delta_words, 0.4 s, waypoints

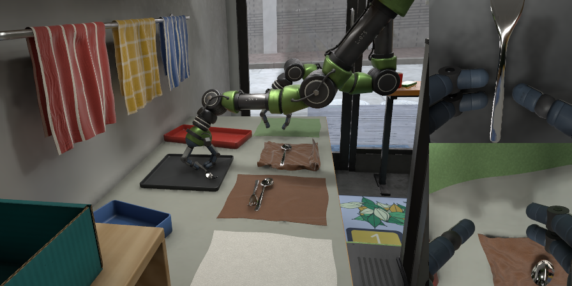R 225 452 1476, 0 100 0, 95 0 -31, 50, tips 0 -34 145, 12 33 147, -12 33 146. L -77 509 1193, 3 100 -6, -94 0 -34, 20, tips 0 19 130, 12 -18 131, -12 -18 131. Base. Camera 515, -2 33 94, 100 6 0

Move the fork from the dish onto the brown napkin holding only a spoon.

R right 0 cw 1 open 1t500500500i500500500m500500500 L down 1 close 11t500493500i500506500m500506500 B500500500
